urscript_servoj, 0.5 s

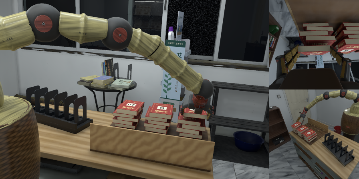R joints 63 70 15 40 62 48 76, 601 -721 144, 74 -1 -67, 2 100 0, 112. Torso joints 407. Base. Camera -595 -602 588, 95 15 -27, 17 -98 5
servoj([1.1018, 1.2253, 0.2665, 0.6929, 1.0894, 0.8378, 1.3300])
rq_move(38)
set_torso([0.407])
set_base([0.000, 0.000, 0.0000])

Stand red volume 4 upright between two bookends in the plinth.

servoj([1.0202, 1.1573, 0.1408, 0.7525, 0.6423, 0.8672, 1.7314])
rq_move(56)
set_base([0.000, 0.000, -0.0002])
